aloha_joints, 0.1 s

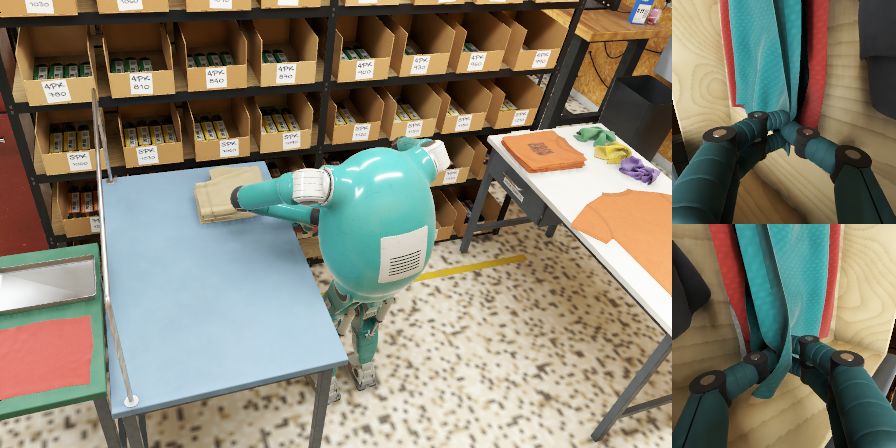R joints 71 31 -115 115 7 -90 135, 367 -105 699, 69 -6 -72, 72 -9 69, 0, tips 0 -10 142, 12 2 144, -12 4 146. L joints 57 38 -101 116 -7 -79 108, 370 84 698, 69 -11 -72, -71 11 -70, 0, tips 0 6 144, 12 -3 144, -12 -4 145. Torso joints 473. Base. Camera -1260 919 2279, 65 -40 -65, -45 -89 10
[0.998, 0.672, -1.765, 2.025, -0.120, -1.380, 1.889, 0.00, 0.000, 0.006, 0.144, 0.012, -0.003, 0.144, -0.012, -0.004, 0.145, 1.240, 0.534, -2.010, 2.005, 0.114, -1.569, 2.348, 0.00, 0.000, -0.010, 0.142, 0.012, 0.002, 0.144, -0.012, 0.004, 0.146, 0.473, 0.000, 0.000, 0.000]

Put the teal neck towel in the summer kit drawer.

[1.001, 0.674, -1.762, 2.032, -0.108, -1.379, 1.886, 0.00, 0.000, -0.006, 0.137, 0.012, 0.003, 0.140, -0.012, 0.003, 0.141, 1.242, 0.538, -2.006, 2.012, 0.123, -1.567, 2.344, 0.00, 0.000, 0.001, 0.137, 0.012, -0.005, 0.140, -0.012, -0.005, 0.140, 0.473, 0.000, 0.000, 0.000]
